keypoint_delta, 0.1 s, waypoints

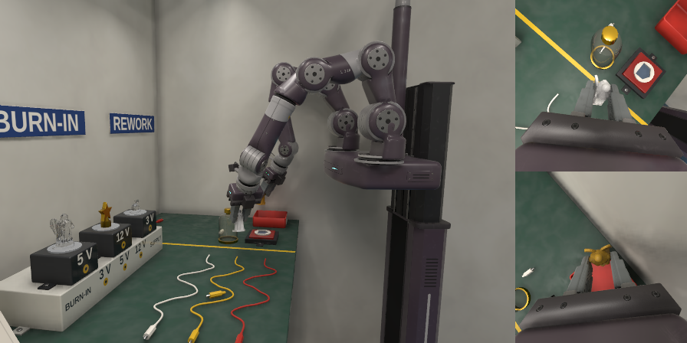R 31 275 1414, -40 86 33, 64 0 77, 34. L -55 283 1066, -21 86 47, 92 0 40, 27. Camera 393, 0 13 99, 100 -1 0

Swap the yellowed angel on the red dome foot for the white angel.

R501501500503498503496498496 L502501506509495507515496517
